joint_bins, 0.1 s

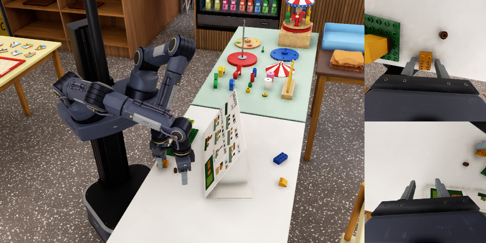R joints -6 73 26 47 -46 74 -29, 636 -36 135, 0 0 -100, -88 47 0, 52. L joints -12 65 12 103 -60 36 -65, 408 14 21, 0 0 -100, 64 -77 0, 51. Torso joints 550. Base. Camera 1469 -619 1118, -66 47 -58, 61 79 -5

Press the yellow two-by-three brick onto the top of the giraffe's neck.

128 128 128 128 128 128 128 120 128 128 128 128 128 128 128 59 128 128 128 128
